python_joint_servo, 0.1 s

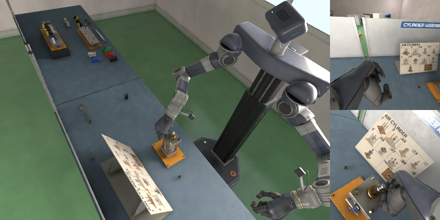R joints 36 49 -72 94 32 -73 28, 546 -96 146, 0 1 -100, 96 29 0, 3, tips 17 32 106, 18 57 108, 7 44 73, -10 40 65, -21 39 59. L joints 88 69 -64 88 96 -72 15, 485 399 311, 10 -61 -79, -98 -18 1, 9, tips 18 -30 106, 18 -64 107, 6 -43 74, -10 -40 66, -22 -39 59. Torso joints 640. Base. Camera 999 371 1122, -44 -48 -76, -82 57 11
right.servo_j([0.637, 0.857, -1.263, 1.637, 0.555, -1.266, 0.494])
right.gripper.move(0.003)
right.move_thumb(0.017, 0.032, 0.106)
right.move_index(0.018, 0.057, 0.108)
right.move_middle(0.007, 0.044, 0.073)
right.move_ring(-0.010, 0.040, 0.065)
right.move_little(-0.021, 0.039, 0.059)
left.servo_j([1.528, 1.196, -1.123, 1.532, 1.683, -1.255, 0.263])
left.gripper.move(0.009)
left.move_thumb(0.018, -0.030, 0.106)
left.move_index(0.018, -0.064, 0.107)
left.move_middle(0.006, -0.043, 0.074)
left.move_ring(-0.010, -0.040, 0.066)
left.move_little(-0.022, -0.039, 0.059)
torso.move(0.640)
base.move(0.000, 0.000, 0.000)

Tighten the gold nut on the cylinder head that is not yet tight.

right.servo_j([0.559, 0.846, -1.249, 1.644, 0.391, -1.393, 0.766])
right.gripper.move(0.000)
right.move_thumb(0.022, 0.064, 0.083)
right.move_index(0.025, 0.030, 0.082)
right.move_middle(0.007, 0.044, 0.070)
right.move_ring(-0.010, 0.040, 0.062)
right.move_little(-0.020, 0.039, 0.057)
left.servo_j([1.527, 1.197, -1.123, 1.532, 1.683, -1.254, 0.263])
left.move_middle(0.006, -0.043, 0.075)
left.move_little(-0.021, -0.039, 0.059)
